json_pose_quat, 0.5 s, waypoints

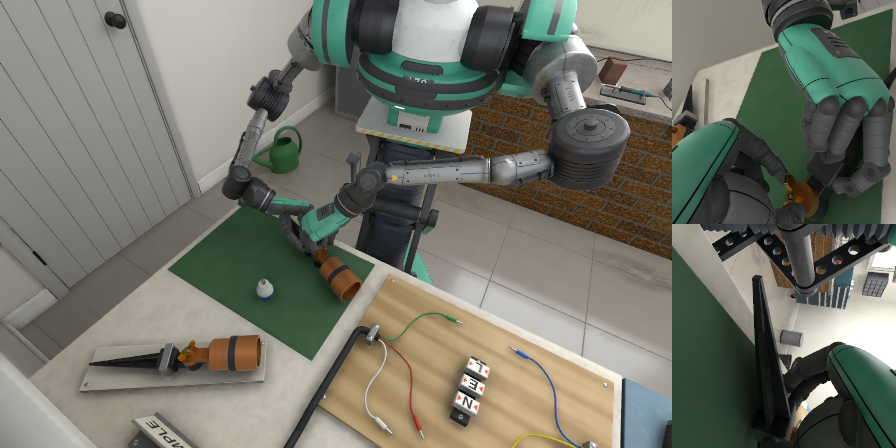R 361 -151 844, 48 63 -61, -79 61 0, 27, tips 15 24 124, 24 67 125, 5 66 125, -10 43 56, -22 42 51. L 389 -117 881, 1 2 -100, -47 88 1, 8, tips 16 -32 125, 15 -66 126, 6 -44 74, -10 -40 66, -21 -39 59. Base. Camera 857 70 1481, -66 -21 -72, -33 94 3
{"right": {"position": [0.361, -0.151, 0.844], "rotation": [0.397, -0.398, 0.804, 0.194], "gripper": 0.027, "thumb": [0.015, 0.024, 0.124], "index": [0.024, 0.067, 0.125], "middle": [0.005, 0.066, 0.125], "ring": [-0.010, 0.043, 0.056], "little": [-0.022, 0.042, 0.051]}, "left": {"position": [0.389, -0.117, 0.881], "rotation": [0.008, -0.242, 0.970, 0.008], "gripper": 0.008, "thumb": [0.016, -0.032, 0.125], "index": [0.015, -0.066, 0.126], "middle": [0.006, -0.044, 0.074], "ring": [-0.010, -0.040, 0.066], "little": [-0.021, -0.039, 0.059]}, "base": [0.000, 0.000, 0.000]}

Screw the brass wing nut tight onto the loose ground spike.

{"right": {"position": [0.361, -0.152, 0.840], "rotation": [0.393, -0.397, 0.806, 0.195], "gripper": 0.012, "thumb": [0.023, 0.066, 0.105], "index": [0.021, 0.047, 0.118], "middle": [0.005, 0.045, 0.115], "ring": [-0.010, 0.043, 0.055]}, "left": {"position": [0.391, -0.119, 0.883], "rotation": [0.005, 0.078, 0.997, 0.002], "gripper": 0.000, "thumb": [0.015, -0.041, 0.124], "little": [-0.021, -0.039, 0.058]}}
